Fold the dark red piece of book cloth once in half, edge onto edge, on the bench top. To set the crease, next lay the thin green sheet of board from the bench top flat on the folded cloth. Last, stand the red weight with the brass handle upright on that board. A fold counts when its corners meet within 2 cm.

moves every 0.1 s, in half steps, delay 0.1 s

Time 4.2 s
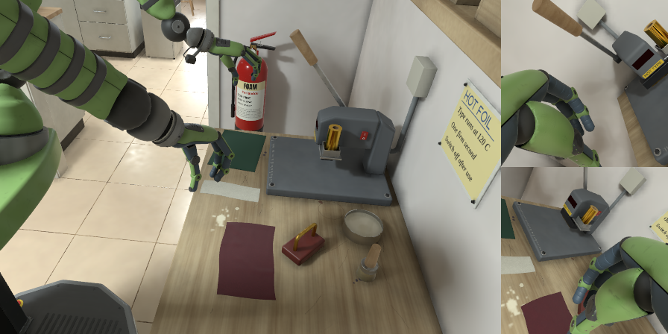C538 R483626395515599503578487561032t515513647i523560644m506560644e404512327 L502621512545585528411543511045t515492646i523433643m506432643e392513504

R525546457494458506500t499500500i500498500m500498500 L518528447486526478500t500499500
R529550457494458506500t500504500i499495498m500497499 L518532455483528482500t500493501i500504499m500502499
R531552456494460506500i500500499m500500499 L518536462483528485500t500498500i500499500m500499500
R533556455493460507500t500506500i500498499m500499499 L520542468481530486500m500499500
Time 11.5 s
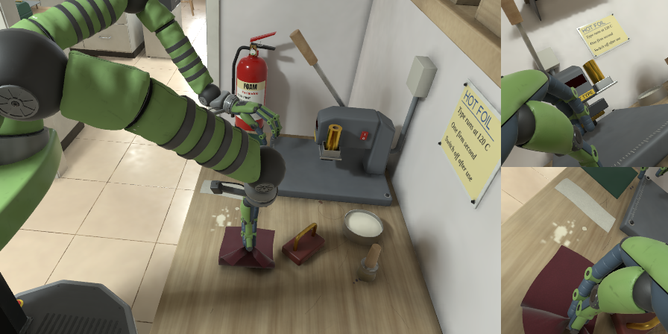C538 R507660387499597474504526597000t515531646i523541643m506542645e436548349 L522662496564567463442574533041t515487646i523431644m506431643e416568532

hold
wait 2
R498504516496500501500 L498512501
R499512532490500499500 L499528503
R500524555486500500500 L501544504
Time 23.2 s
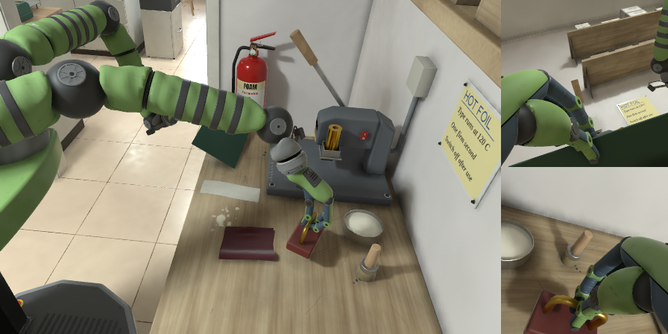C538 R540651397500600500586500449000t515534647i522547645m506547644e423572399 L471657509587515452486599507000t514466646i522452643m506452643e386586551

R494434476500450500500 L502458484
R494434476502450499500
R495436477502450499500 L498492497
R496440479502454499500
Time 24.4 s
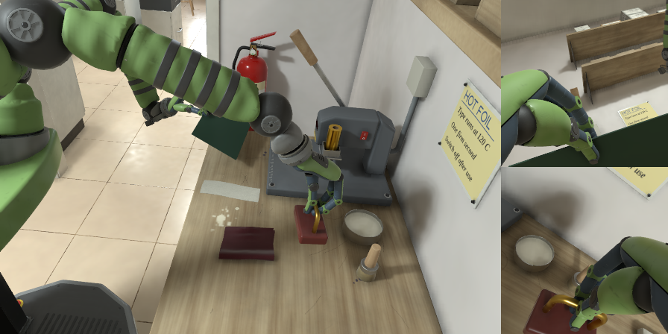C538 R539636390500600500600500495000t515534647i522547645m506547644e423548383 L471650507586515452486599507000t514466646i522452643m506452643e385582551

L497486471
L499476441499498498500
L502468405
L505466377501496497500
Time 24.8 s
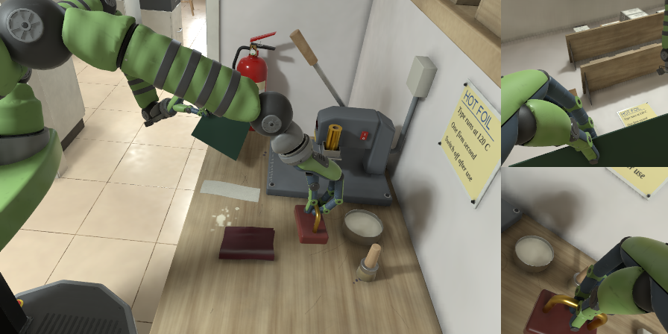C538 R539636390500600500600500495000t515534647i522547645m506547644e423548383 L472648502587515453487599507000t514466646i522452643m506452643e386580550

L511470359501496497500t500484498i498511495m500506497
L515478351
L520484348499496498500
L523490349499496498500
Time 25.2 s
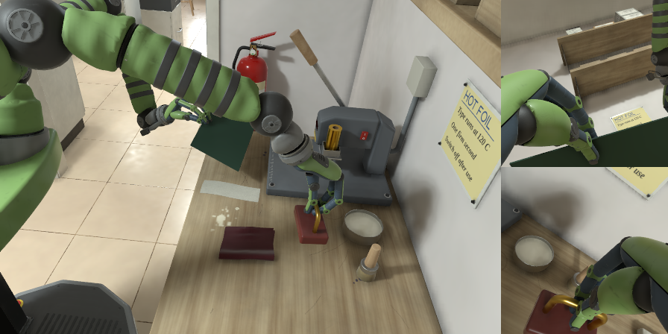C538 R539636390500600500600500495000t515534647i522547645m506547644e423548384 L474644481588514455488599507000t514466646i523453643m506452644e393583548

L526496349499496498500
L527502348499496498500e571582470
L528506350500496500500e575590461
L530510349500494500500e582592451
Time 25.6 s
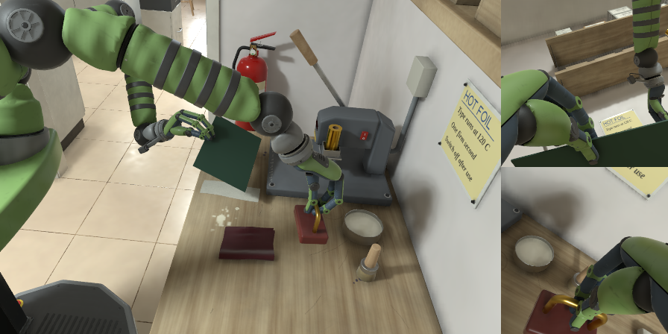C538 R539636390500600500600500495000t515534647i522547645m506547644e423547384 L479644458589513457488599506000t514466646i523453643m506452644e404595543

L531512350501494502500e586592439
L531514350501494502500
L531516350501494502500
L531518350501492502500
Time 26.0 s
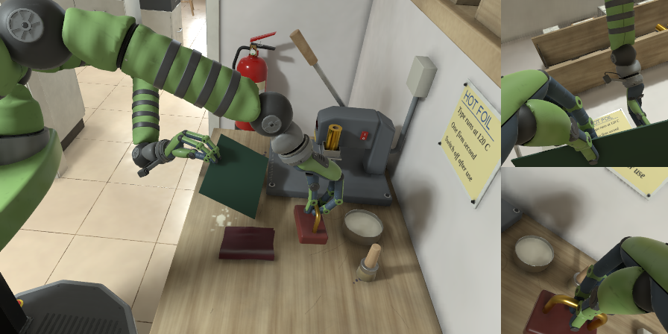C538 R539636390500600500600500495000t515534647i522547645m506547644e423548384 L484646435591514460487599505000t514466646i523453643m506452644e418609533

L531518350501492502500
L527522355501492502500
L524540386501494502500
L518560421502496503500t501488499i499507497m500505498
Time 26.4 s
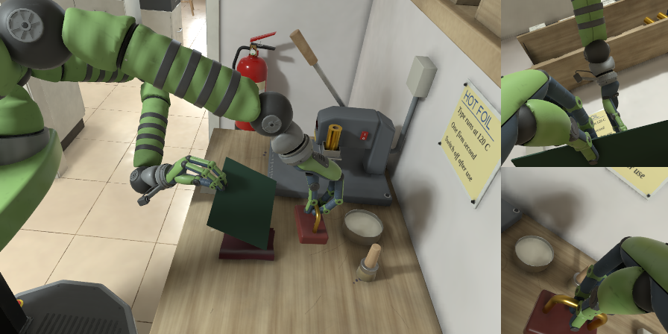C538 R539636390500600500600500495000t515534647i522547645m506547644e423548384 L490650413592515464486599505000t514466646i523453643m506452644e430623517

Rt502516497i497485492m499494497 L507580460504496507500t500496500i500502499m500502499
L492588481507498514500t500501500i500499500m500499500
L480584494509500525500t500501500
L473574499513500534500t500502500i499499499m500498499
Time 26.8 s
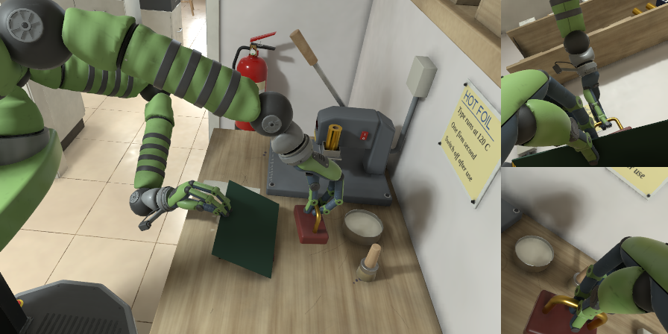C538 R539636390500600500600500495000t513532646i523547644m505548644e423548384 L491662406592520466482598507002t514468646i523451644m506451644e431631511

L476554499516500542500t500502500i499499499m500497500
L481534500518500546500t500505501i500495500m500493500
L486514500517500548500t500507501i500494500m500492500
L487502502517500548500t501506500i500494500m500495500
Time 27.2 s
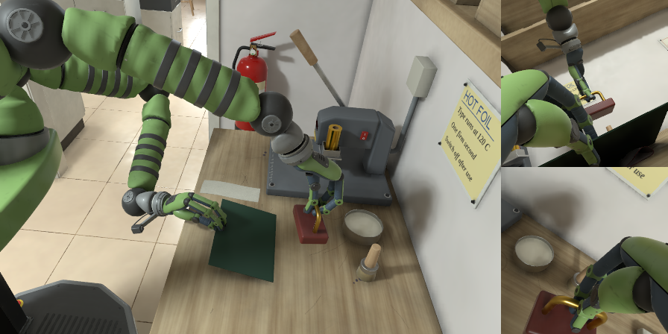C538 R539636390500600500600500495000t513532646i523547644m505548644e423548384 L488672406585542469461591514012t514473647i523446644m506445644e431628514

L485492503517500548500t501503500i500497500e510434522
L481486503517502544500t501500500
L474484505513502530500i500501500
L474482505507502517500t500498500
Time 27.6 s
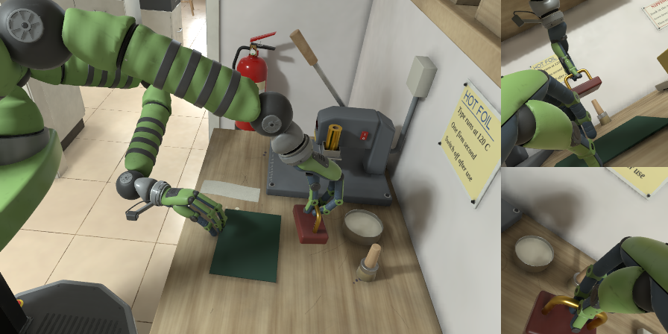C538 R539636390500600500600500495000t513532646i523547644m505548644e423548384 L485673407572564474440577522020t515477647i523442644m506442644e432618517

L479486504
hold
Rt504517499i497486493
hold
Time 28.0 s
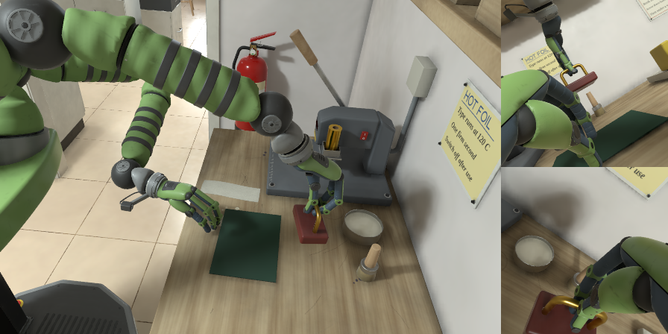C538 R539636390500600500600500495000t513532646i523547644m505548644e423548384 L482671408568568474436573524018t515475647i523443644m506442644e432615518

hold
R476502504 L500486526500504500500t500507500i500493500m500494500
R453514512 L503474553500510500500t500513499i500488500m500489500
R424528523 L504464576500514500500t500515499i500485500m500486500
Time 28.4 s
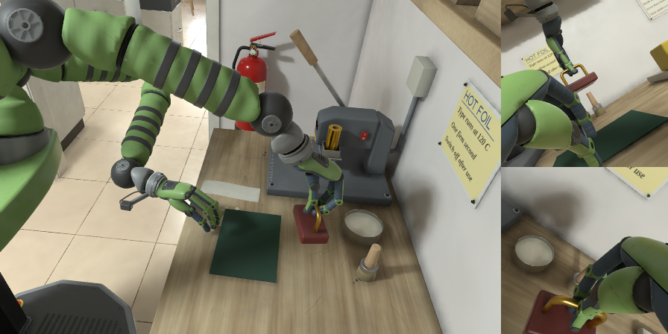C538 R538636391500600500600500495000t514533647i524547644m505548644e422546385 L482671410568568474436573524025t515479647i523439644m506439644e430612521

R404536529 L505460585500516500500e436406578
R395544533 L505458588500516500500e430402575
R392546532 L505458588500516500500e425404568
R389546532 L505458588502516499500e419410565
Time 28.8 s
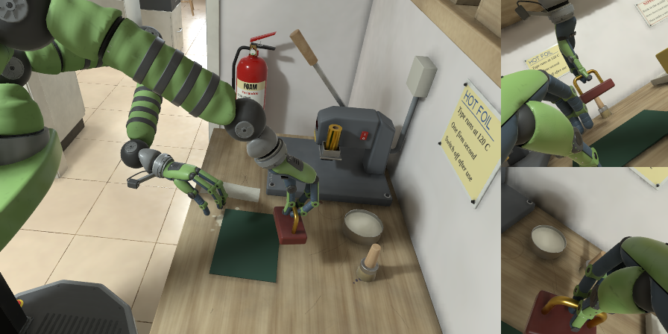C538 R524643396501600500600499495000t514533647i524547644m505548644e414540390 L483665423566568468438573529049t515491646i523426644m506427644e420597533

R393546530501500502500 L505460585502516499500e419418555
R408552527 L503472563
R427560519 L501482535
R453564512
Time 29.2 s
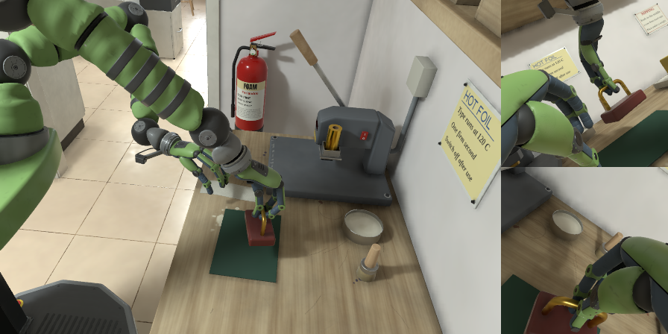C538 R509652401500600500600500495000t514533647i524547644m505548644e408537395 L484659435564568464441573534050t515491646i523426644m506427644e410586540

R474560505
R488546500
R494538499t503512499i497489495m500494497
Rt501504500i499496499m500498499
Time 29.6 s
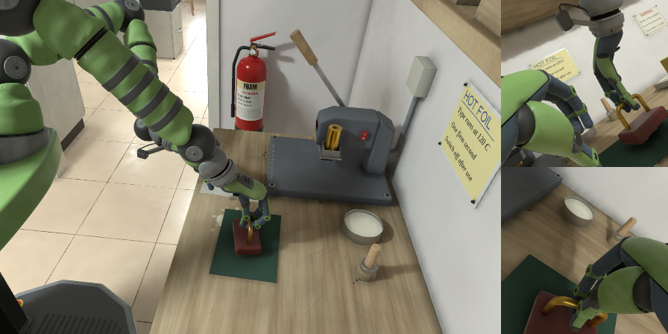C538 R505663402500600500600500495000t514533647i524547644m505548644e410541396 L485659436563568463441573535050t515491646i523426644m506427644e409586540

R497508499t500499500i500501500m500501500
Rm500502500
Rt500499500i500502500m500502500
Rt500499501i500502500m500503500
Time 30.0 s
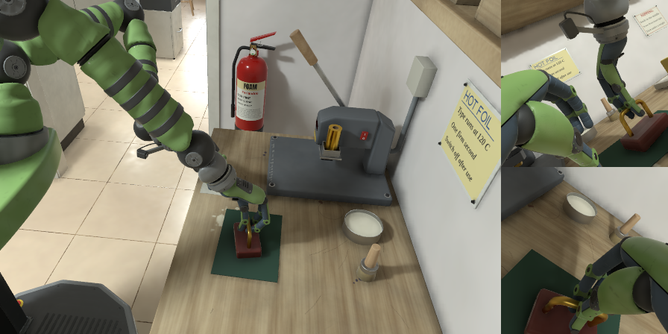C538 R505664402500600500600500495003t514531647i524549645m506549644e411542396 L484659436563568463441573535050t515491646i523426644m506427644e409586540

Rt501494501i500507500m500507500
Rt501490500i499510499m500508499
Rt501490499i499508499
Rt500497499i499504500
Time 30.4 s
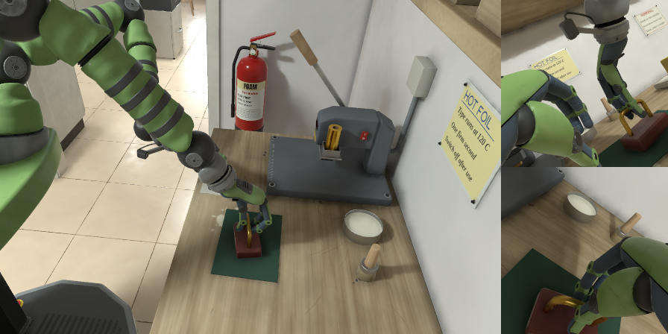C538 R505665402500600500600500495019t515523647i523557644m506557644e411542396 L485659436563568463441573535050t515491646i523426644m506427644e409586540

Rt500502499
hold
Rt500502500i500499500
hold
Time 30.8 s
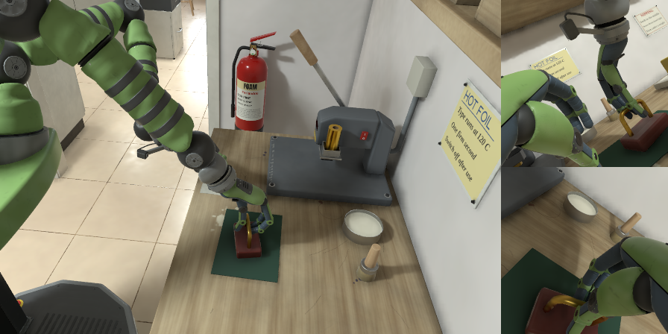C538 R505665402500600500600500495019t515524647i523559644m506558643e411542396 L484659436563568463441573535050t515491646i523426644m506427644e409586540

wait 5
R503494498t500494500i500506500m501506500
R508488497t500489500i500511500m501511501
R509462496t500484499i500515499m500516500
R507434496t500483499i500517500m500517500
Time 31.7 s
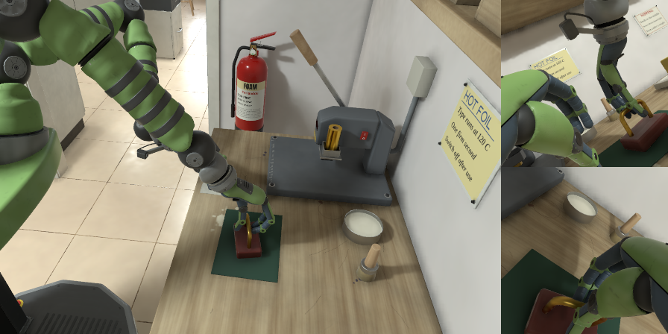C538 R505664402500600500600500495036t515516647i523566644m506567644e411542396 L484659436563568463441573535050t515491646i523426644m506427644e409586540

R500408486t500485498i500514500m500514500
R490398471i500509500
R479402447
R470410422
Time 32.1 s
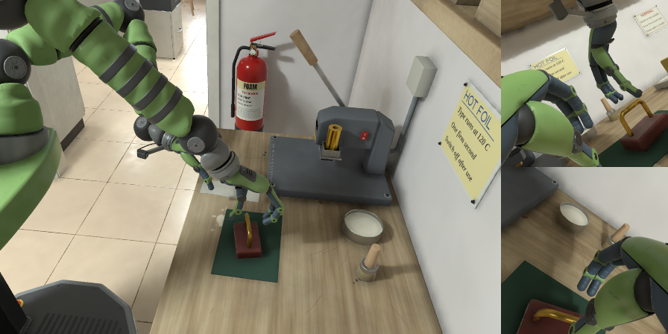C538 R506651400500600500600500495069t515499645i523583644m506583644e406533392 L484659436563568463441573535050t515491646i523426644m506427644e409586540

R465418406
R461424401
R463432407
R469442420
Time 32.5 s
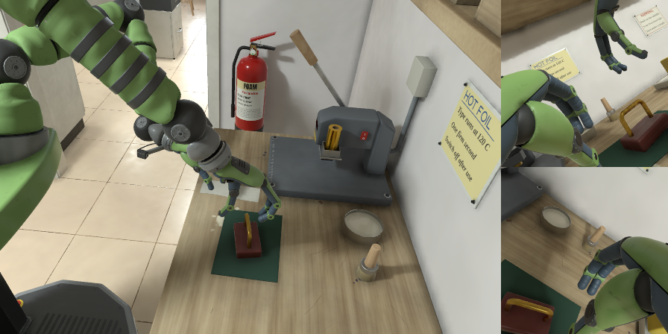C538 R501638386500600500600500495070t515499645i523583644m506583644e401520380 L484659436563568463441573535050t515491646i523426644m506427644e409586540

R478460445
L499496498
hold
R497496495
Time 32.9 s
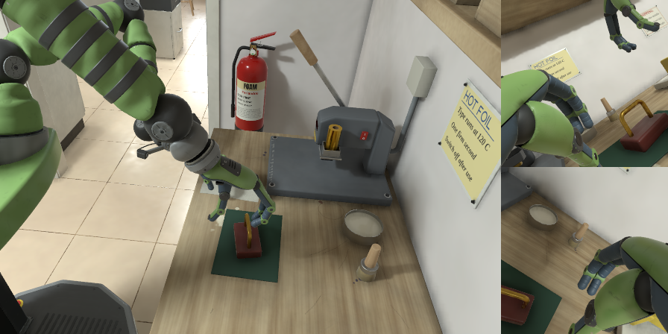C538 R498632378500600500600500495070t515499645i523583644m506583644e399515374 L485659436563568463441573535050t515491646i523426644m506427644e409586540

hold
hold
hold
hold
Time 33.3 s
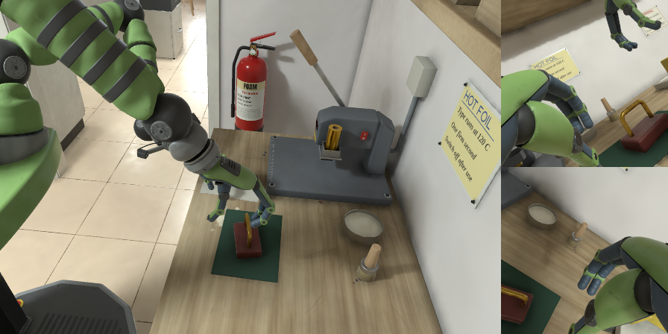C538 R498632377500600500600500495070t515499645i523583644m506583644e399515374 L485658436563568463441573535050t515491646i523426644m506427644e409585540

hold
hold
hold
hold
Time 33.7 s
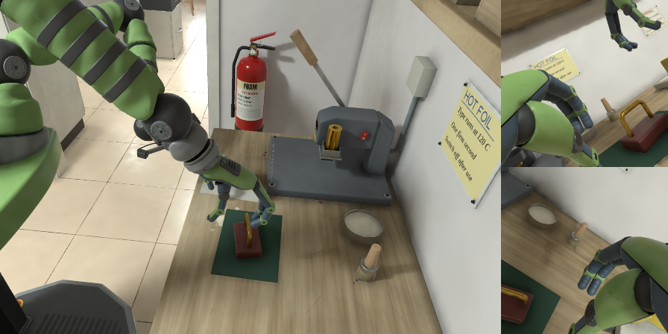C538 R498632377500600500600500495070t515499645i523583644m506583644e399515374 L485658436563568463441573535050t515491646i523426644m506427644e409585540

done
